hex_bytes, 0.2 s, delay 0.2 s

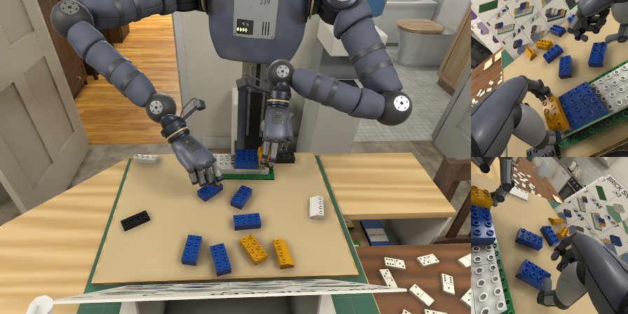R -62 564 556, 15 98 -14, 70 -20 -68, 20, tips 16 23 106, 17 71 107, 6 43 74, -10 41 66, -21 39 59. L 93 548 659, -10 99 3, -1 -3 100, 57, tips 14 -11 124, 24 -83 125, 6 -83 125, -10 -43 56, -22 -42 51. Base. Camera 618, 1 65 76, 100 -2 0

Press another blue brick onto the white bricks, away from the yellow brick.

7FC7E6892800800800CB880080080080080080080080080080080080080080080083182B8218347978008E4800800800800800800800800800800800800800800800800800800
